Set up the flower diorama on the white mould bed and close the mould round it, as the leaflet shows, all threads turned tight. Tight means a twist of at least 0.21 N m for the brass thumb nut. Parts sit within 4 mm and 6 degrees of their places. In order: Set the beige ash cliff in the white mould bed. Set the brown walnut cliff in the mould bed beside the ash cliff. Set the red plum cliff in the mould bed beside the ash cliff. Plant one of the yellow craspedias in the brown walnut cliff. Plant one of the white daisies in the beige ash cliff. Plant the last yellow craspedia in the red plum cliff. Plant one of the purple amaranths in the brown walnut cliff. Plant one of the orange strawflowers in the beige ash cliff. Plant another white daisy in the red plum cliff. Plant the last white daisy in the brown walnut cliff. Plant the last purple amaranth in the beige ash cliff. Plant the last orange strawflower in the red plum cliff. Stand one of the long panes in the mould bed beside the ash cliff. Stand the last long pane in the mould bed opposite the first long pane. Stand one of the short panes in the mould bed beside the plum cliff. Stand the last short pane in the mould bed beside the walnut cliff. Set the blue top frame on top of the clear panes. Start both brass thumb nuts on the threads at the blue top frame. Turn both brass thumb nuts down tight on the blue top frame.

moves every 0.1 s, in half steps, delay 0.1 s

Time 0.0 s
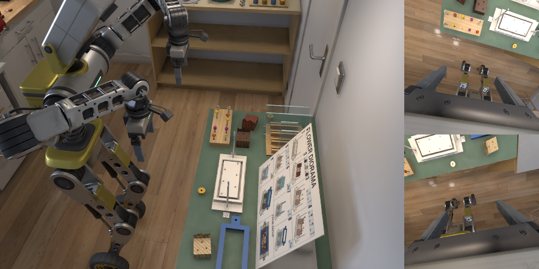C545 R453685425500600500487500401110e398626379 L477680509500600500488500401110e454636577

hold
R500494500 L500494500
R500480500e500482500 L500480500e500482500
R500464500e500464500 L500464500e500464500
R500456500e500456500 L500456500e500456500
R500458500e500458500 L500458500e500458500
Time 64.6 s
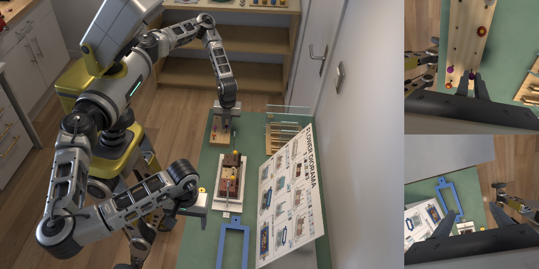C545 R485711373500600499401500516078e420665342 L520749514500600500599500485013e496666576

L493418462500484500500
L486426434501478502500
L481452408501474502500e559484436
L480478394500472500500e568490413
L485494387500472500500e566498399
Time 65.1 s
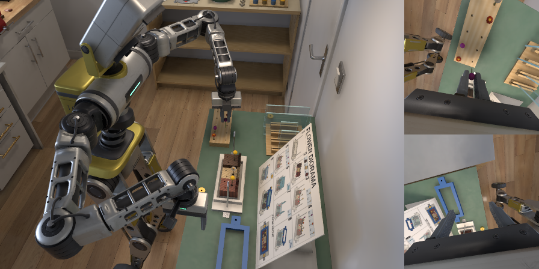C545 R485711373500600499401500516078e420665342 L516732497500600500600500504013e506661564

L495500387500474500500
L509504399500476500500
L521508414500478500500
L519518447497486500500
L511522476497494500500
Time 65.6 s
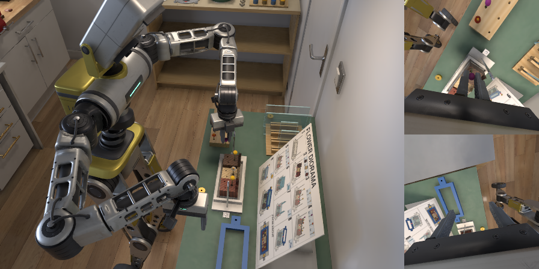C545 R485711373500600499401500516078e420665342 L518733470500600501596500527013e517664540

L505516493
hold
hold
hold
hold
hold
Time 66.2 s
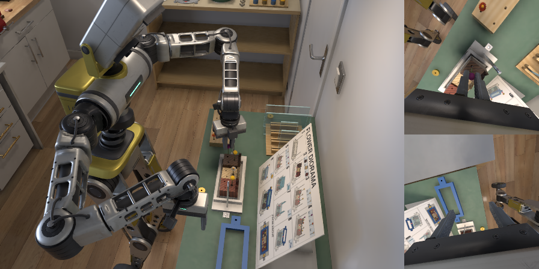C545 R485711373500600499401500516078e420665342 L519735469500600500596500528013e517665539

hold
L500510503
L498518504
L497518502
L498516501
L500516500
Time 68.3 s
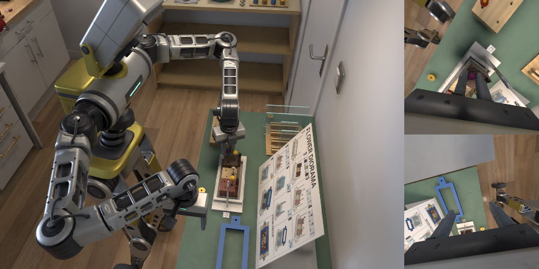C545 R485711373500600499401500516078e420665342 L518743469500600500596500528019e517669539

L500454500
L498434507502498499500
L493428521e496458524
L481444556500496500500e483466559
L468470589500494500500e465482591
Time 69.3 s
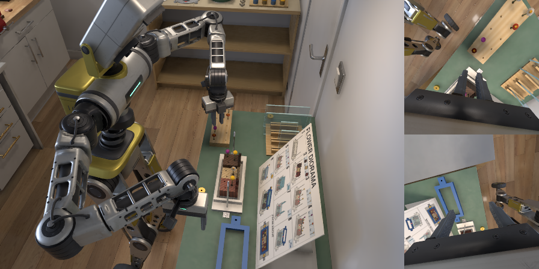C545 R484711373500600499401500516078e420666342 L508732499500600500594500535019e501663571

L492586522500498500500
L498568507
L498542501
L500520500
L500506500500498500500
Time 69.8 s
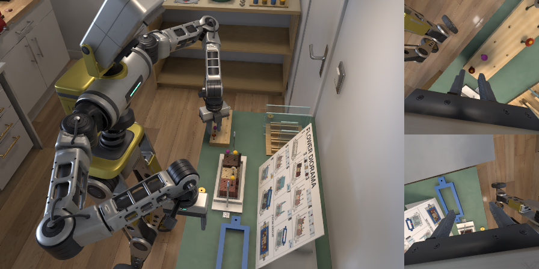C545 R485711373500600499401500516078e420665342 L506750504500600500593500536030e500669571

hold
hold
hold
L500514500500502500500
L500526500
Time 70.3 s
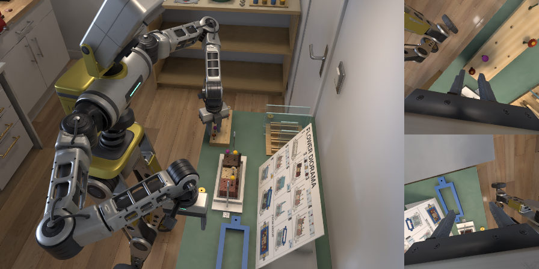C545 R485711373500600499401500516078e420665342 L506751504500600500593500536030e500670571

L500530500
L502524499
L500514500
hold
hold
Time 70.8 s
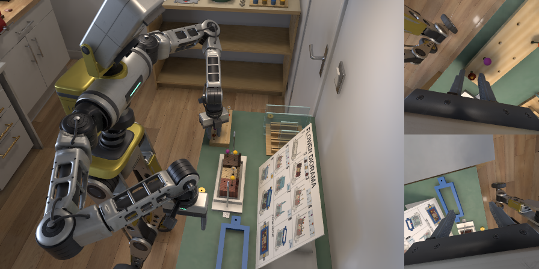C545 R485711373500600499401500516078e420665342 L506756504500600500593500536030e501672570

L500500500500500500487
hold
hold
L500500500500500500497
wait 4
L500478500
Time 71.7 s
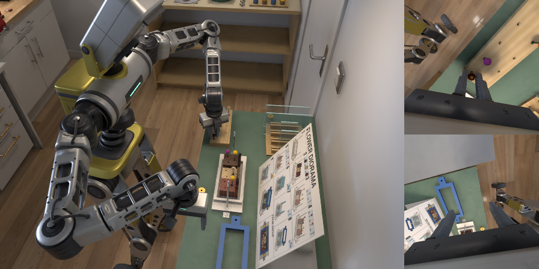C545 R485711373500600499401500516078e420665342 L506756504500600500593500536019e501672570

L500454500
L501432494e498468507
L499422480
L498430446
L499450412
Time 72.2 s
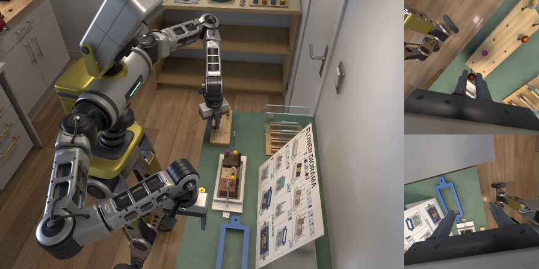C545 R484711373500600499401500516078e420665342 L506739499500600500593500536019e503665568

L508474391
L518492384e559502382
L525500383e547502379
L535500386
L538502396
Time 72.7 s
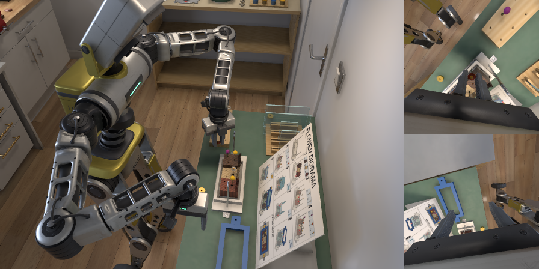C545 R485711373500600499401500516078e420665342 L511736468500600501593500536019e517665538

L534506411
L521516445
L511526478
L506522498
hold
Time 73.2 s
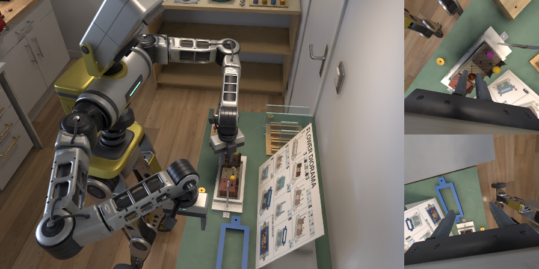C545 R485711373500600499401500516078e420665342 L516740455500600500593500536019e519669525

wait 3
L500500500
hold
hold
L500512500
L498522501
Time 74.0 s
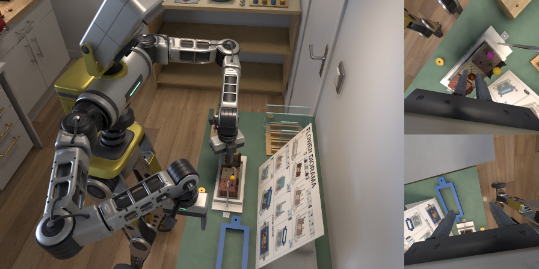C545 R485711373500600499401500516078e420665342 L516741455500600500593500536019e519669525

L498524501
L500520500
L500522500
L500524500
L500516500
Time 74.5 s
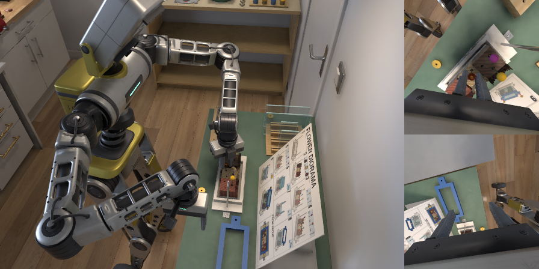C545 R485711373500600499401500516078e420665342 L516747455500600500593500536019e518673524

hold
hold
hold
hold
L500502500500500500507
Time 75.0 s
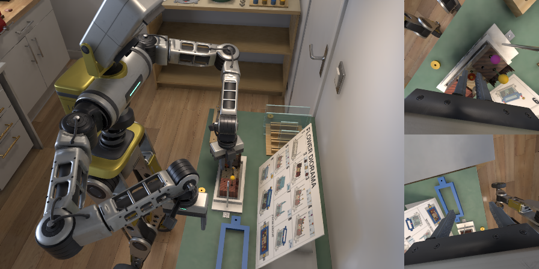C545 R485711373500600499401500516078e420665342 L516748455500600500593500536019e518673524

hold
hold
hold
hold
hold
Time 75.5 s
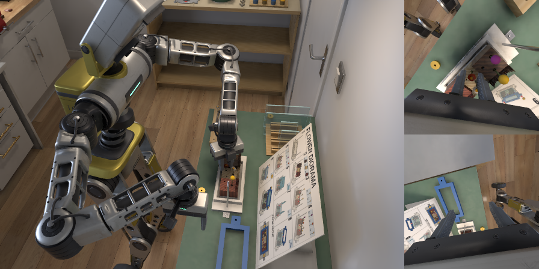C545 R485711373500600499401500516078e420665342 L516748455500600500593500536026e518673524

hold
L500476500
L498452504
L488436530
L477436561500500500506
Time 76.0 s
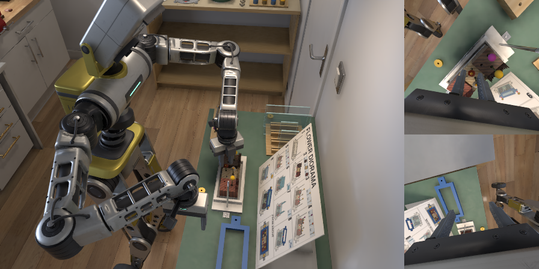C545 R485711373500600499401500516078e420665342 L515739457500600500593500536026e518669528

L470458590
L465484610e477480603
L473496621
L489498624
L506502623
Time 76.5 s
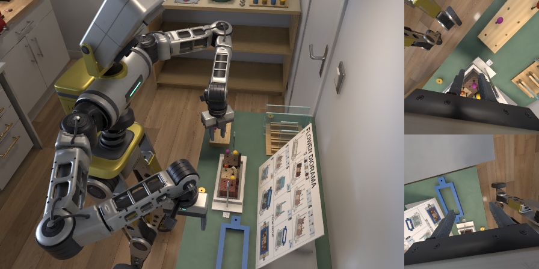C545 R485711373500600499401500516078e420665342 L508733487501600499593500536032e510663557

L520502622
L527502621
L532502620
L534500621
L536502619
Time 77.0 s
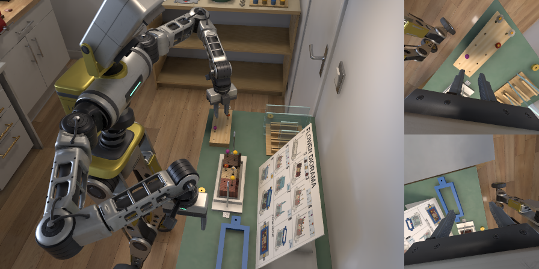C545 R485711373500600499401500516078e420665342 L516733520500600499593500536032e486663584

L535510618
L533522612
L525546590
L518566562
L510562533
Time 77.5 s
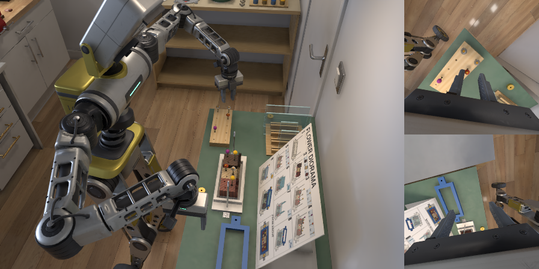C545 R484711373500600499401500516078e420665342 L523743546500600500593500536032e473663591

L504544512
L498522501
hold
L500500500
hold
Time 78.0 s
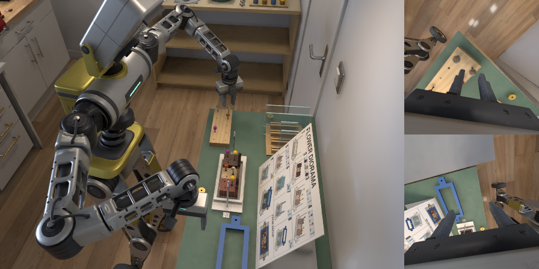C545 R485711373500600499401500516078e420665342 L524749547500600500593500536032e474664590

hold
L503512498
L506526498500498500500
L504530499
L500526500
L497514500
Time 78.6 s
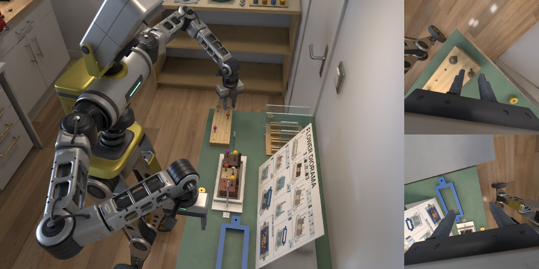C545 R485711373500600499401500516078e420665342 L524755547500600500593500537032e477665589

hold
L500500500
L500500500500500500486
hold
hold
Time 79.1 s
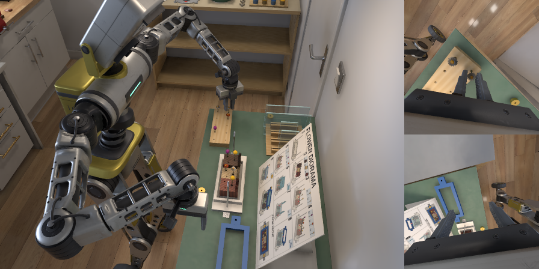C545 R485711373500600499401500516078e420665342 L524755547500600500593500537020e477665589

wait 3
L500480500
L502458499
L500436497
L500420490
L494416467
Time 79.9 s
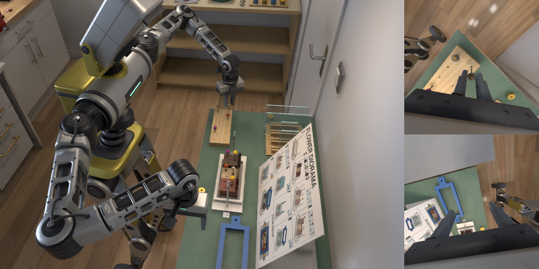C545 R485711373500600499401500516078e420665342 L524744547500600500593500537020e473663591

L489422437
Re502500499 L485446410e547492478
L482474394e571492467
L480492388e584494454
L479500387e585496440
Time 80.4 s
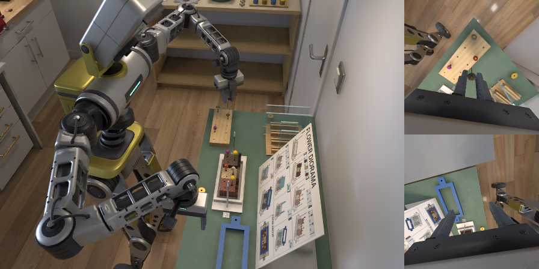C545 R484711373500600499401500516078e420666342 L520730525500600500593500537020e486661584

L481500385e586496432
L482500387e583498421
L482500387e577500411
L483500386e572502404
L488500385e563502396
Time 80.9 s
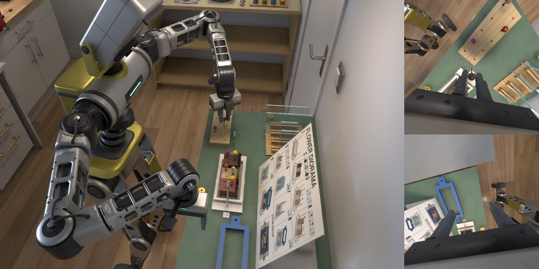C545 R485711373500600499401500516078e420666342 L515730494500600501593500537020e508661561

L490500385e553502389
L493500385
L499500386
L503500385
L505504387
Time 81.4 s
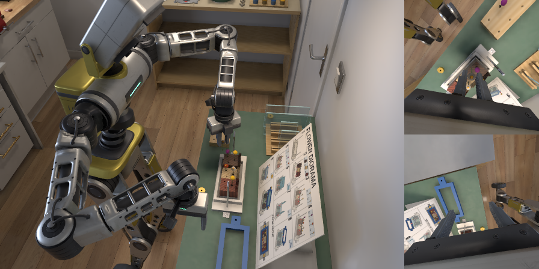C545 R485711373500600499401500516078e420666342 L514730463500600501593500537020e519662530

L503514398
L504524415
L503530449
L502530480
L503520498
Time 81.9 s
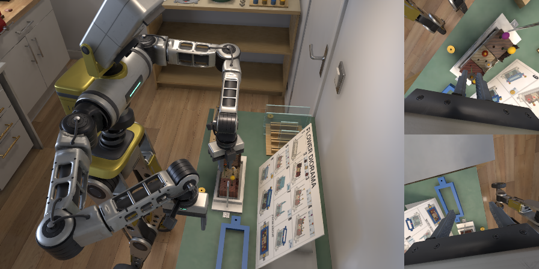C545 R485711373500600499401500516078e420666342 L514735441500600501593500537020e518667511

hold
hold
hold
hold
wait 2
L497510500
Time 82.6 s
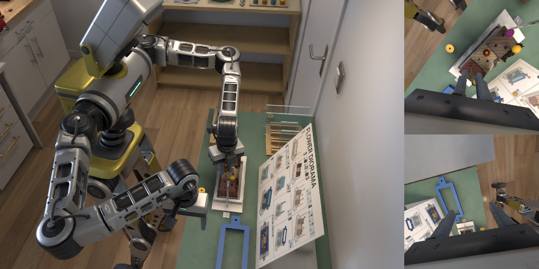C545 R485711373500600499401500516078e420666342 L515737441500600500593500537020e518668511

L497522500
L498524501
L500522500
L500522500
L500524500
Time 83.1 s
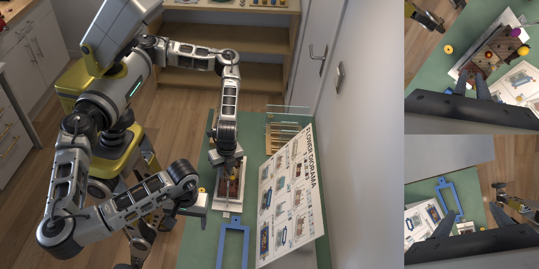C545 R485711373500600499401500516078e420666342 L514743441500600500593500537020e518671511

L500516500
hold
hold
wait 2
L500500500500500500507
hold
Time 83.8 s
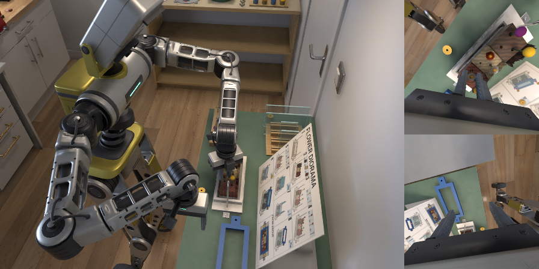C545 R485711373500600499401500516078e420666342 L514745441500600500593500537027e517672511

hold
hold
hold
hold
L500478500
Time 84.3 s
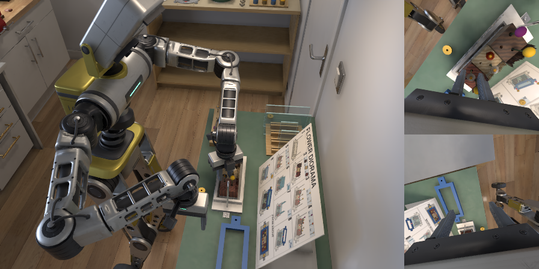C545 R485711373500600499401500516078e420666342 L514745441500600500593500537027e517672511

L500454503
L500436513500502500500
L500430528500506500505e507454535
L498448565500518500500
L497472599501528502500
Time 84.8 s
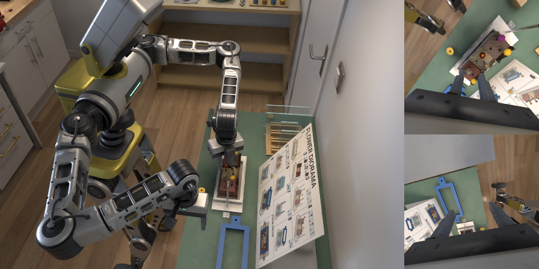C545 R485711373500600499401500516078e420666342 L514730448501600500595500530032e519663519

L498490616501530502500
L499498621501530502500
L498502619501530502500
L496502621500528500500
L497502622500528500500
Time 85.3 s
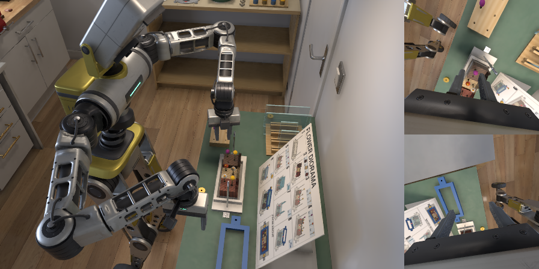C545 R485711373500600499401500516078e420666342 L513728480500600499600500503032e513661552

L498500619501528502500e436492612
L498500619501526502500e424492606
L498502619503526500500
L498502619503528500500
L498500619500528500500
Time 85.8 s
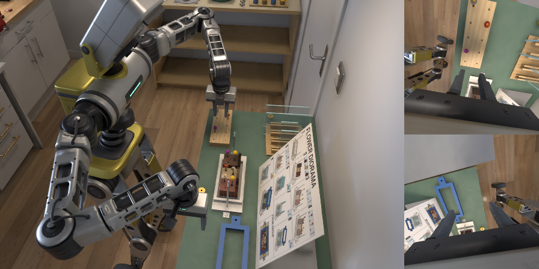C545 R485711373500600499401500516078e420666342 L513728513500600500597500478032e491661581

L498502619500528500500
L496506618501528502500
L497526609501530502500
L499548598502530499500
L499570570502524499500
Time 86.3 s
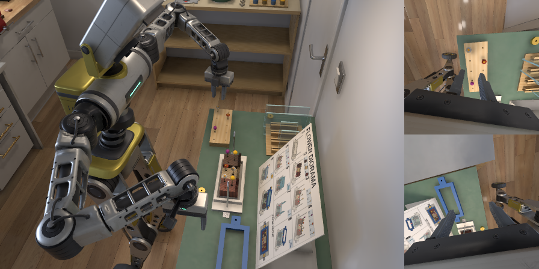C545 R485711373500600499401500516078e420666342 L512734543500600499588500452032e463663594

L499582537500518500500
L501568514500512500500
L501544504
L498520501502502499500
L499506498
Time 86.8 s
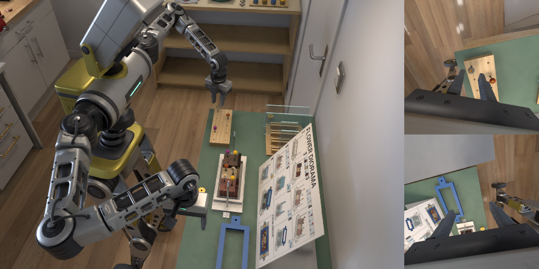C545 R485711373500600499401500516078e420666342 L512749549500600500583500444032e465663594

hold
hold
hold
L499512498
L497526500500498500500
L498530501
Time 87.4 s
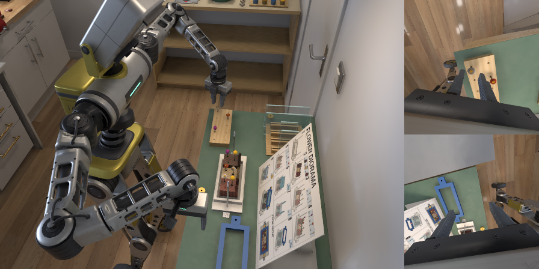C545 R485711373500600499401500516078e420666342 L511751548500600500583500444032e466663593

L500526500
hold
L500504500
hold
L500500500500500500486
hold
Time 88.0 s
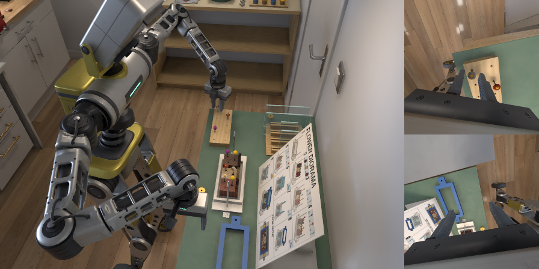C545 R485711373500600499401500516078e420666342 L511755548500600500583500445032e468664593

hold
hold
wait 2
L500478500
L500454500
L500432500
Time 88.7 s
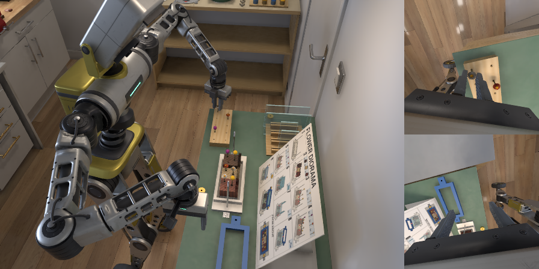C545 R485711373500600499401500516078e420666342 L511752548500600500583500445020e465663594

L502414499
Re498500501 L503400488e477504506
L504396469
L506414439
L506442408
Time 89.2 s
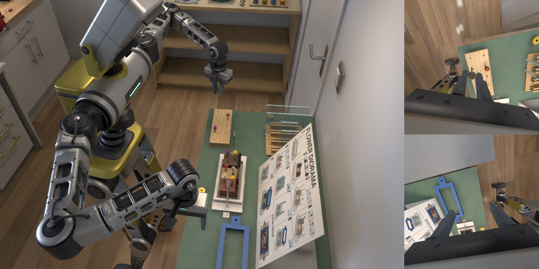C545 R484711373500600499401500516078e420666342 L512727544501600500583499445020e463663594

L510470387
L511490382e616484444
L510498380e616480431
L510500380e611482415
L510502380
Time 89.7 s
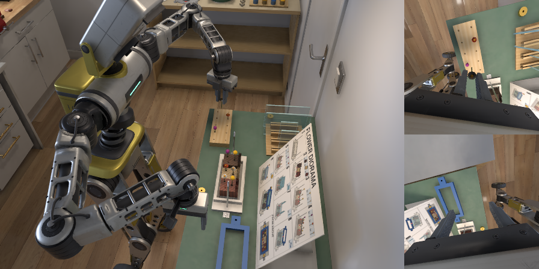C545 R484711373500600499401500516078e420665342 L515721513500600500583500445020e494658578

L511500382
L510498380
L511500379
L511508382e553496387
L509518386
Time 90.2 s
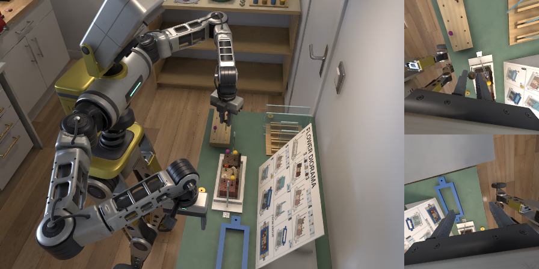C545 R485711373500600499401500516078e420666342 L517721480500600501583500445020e514657548

L508538407
L506558434
L504556466
L504542489
L503522500
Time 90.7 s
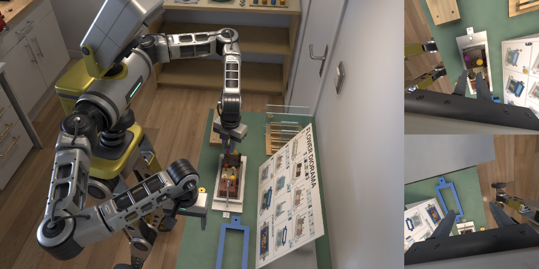C545 R485711373500600499401500516078e420666342 L519733461500600500583500445020e518663532

L501508502
hold
hold
hold
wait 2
L498510501
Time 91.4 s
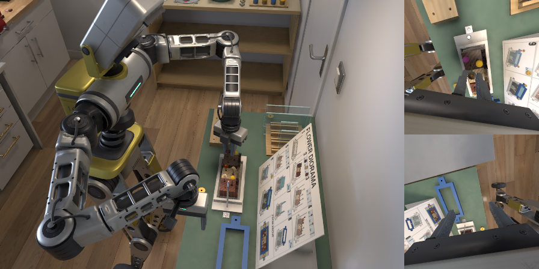C545 R485711373500600499401500516078e420666342 L519735462500600500583500445020e518664532

L498518501
L498520501
L498516501
L500514500
L502516499
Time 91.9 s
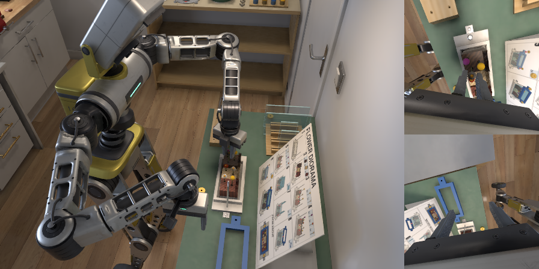C545 R485711373500600499401500516078e420666342 L519739462500600500583500445020e518666532

L500518500
L498518501
L500512500
hold
L500502500
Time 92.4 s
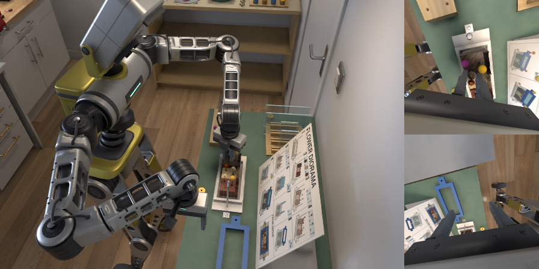C545 R485711373500600499401500516078e420666342 L519743462500600500583500445020e518668531

hold
hold
L500502500500500500507
hold
L500500500
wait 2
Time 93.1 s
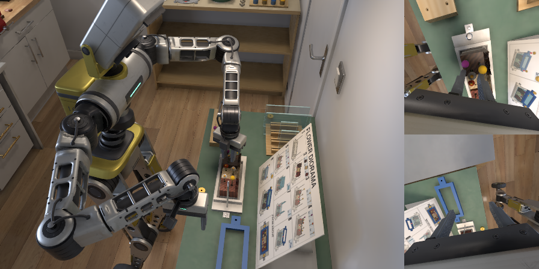C545 R485711373500600499401500516078e420666342 L519743462500600500583500445027e518668531

hold
L500480500
L500458500
L500436503
L499426511
L491432543
